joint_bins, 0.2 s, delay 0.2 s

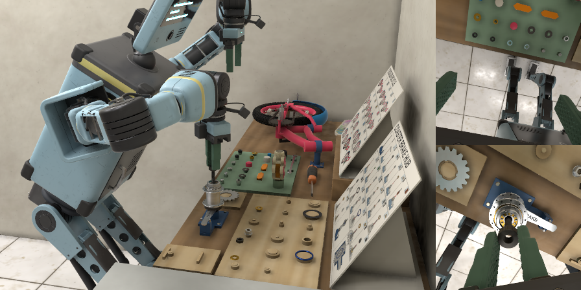R joints 138 51 -91 127 -73 93 -144, 391 -196 165, 0 1 -100, 65 -76 -1, 22. L joints 157 47 -79 113 -50 112 -103, 354 213 354, 0 0 -100, 0 -100 0, 110. Torso joints 364. Base. Camera 715 -1389 627, -24 92 -32, 97 25 -1

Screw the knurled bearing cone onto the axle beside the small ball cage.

121 129 125 130 120 124 129 1 128 128 128 128 128 128 128 255 128 128 128 128
